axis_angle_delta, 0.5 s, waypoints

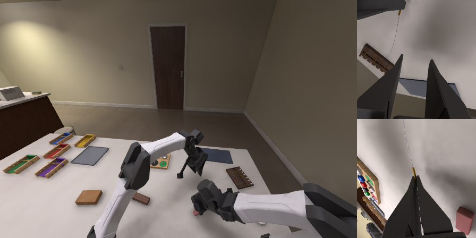R 303 -99 30, 56 40 -73, -62 -38 -68, 3. L 370 -77 92, 3 -48 -88, 69 65 -33, 37. Camera -69 5 672, 87 5 -48, 5 -100 0

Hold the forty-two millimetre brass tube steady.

right position: 0.6 -0.2 -0.3; rotation: -0.60 0.80 -0.02 17.7; gripper: 0.1
left position: 2.7 2.3 3.2; rotation: 0.72 -0.35 -0.59 4.2
